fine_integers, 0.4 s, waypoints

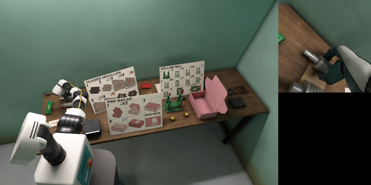R 311 -710 28, -19 6 -98, 25 -96 -11, 34, tips 15 24 124, 23 73 125, 6 74 125, -10 40 64, -21 39 57. Base. Camera -317 232 1319, 1 -63 -77, -100 -5 3
31069,-70986,2812,-30194,-3947,2727,3447,1544,2415,12356,2325,7332,12489,636,7393,12496,-990,4011,6354,-2089,3901,5719,0,0,0

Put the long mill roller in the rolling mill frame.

31103,-70418,9044,-30126,-2420,2319,1857,1845,5616,11159,2148,5525,12070,549,5385,11799,-989,4014,5995,-2040,3928,5417,9,8,6
